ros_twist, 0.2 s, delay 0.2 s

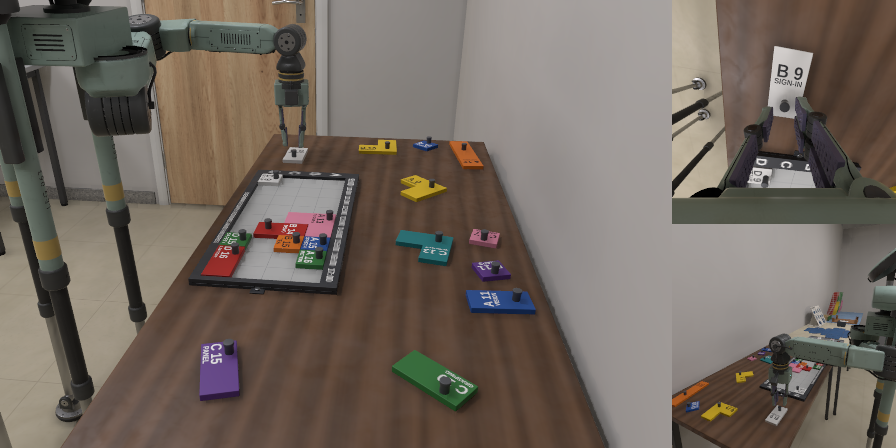R 502 352 60, 0 0 -100, 99 16 0, 28. Base. Camera 764 -1048 517, -9 89 -44, 99 11 1

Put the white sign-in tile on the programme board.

twist: {linear: {x: 0.003, y: 0.002, z: -0.045}, angular: {x: 0.00, y: 0.00, z: 0.00}}
gripper: {position: 0.028}
cmd_vel: {linear: {x: 0.000, y: 0.000}, angular: {z: 0.00}}
